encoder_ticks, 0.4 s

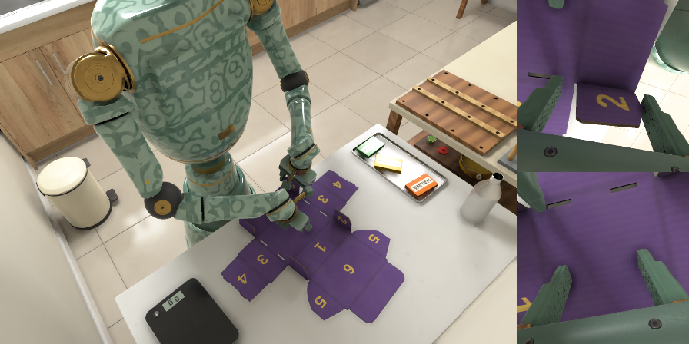R joints 33 10 -63 71 69 -70 -25, 391 30 18, 0 43 -90, 100 0 0, 69. L joints 18 17 -48 95 73 -123 1, 301 111 35, -19 1 -98, -98 0 19, 81. Torso joints 418. Base. Camera 768 -446 1001, -48 42 -77, 72 69 -7
2428,2161,1333,2859,2828,1250,1764,69,2252,2244,1501,3128,2876,643,2058,81,418,0,0,2048

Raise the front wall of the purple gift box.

2426,2155,1332,2841,2827,1256,1756,70,2341,2184,1532,2954,3082,500,2093,80,417,0,0,2048
